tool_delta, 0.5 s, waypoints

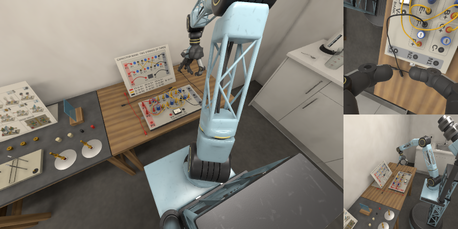R 148 552 691, 8 94 -34, -56 33 76, 24, tips 0 -25 158, 30 125 157, 0 23 160, -30 125 157. Base. Camera 790, 0 83 56, 100 0 0

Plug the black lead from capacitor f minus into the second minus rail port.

R390469567460484499499t500500500i500500500m500500500r500500500 B500500500
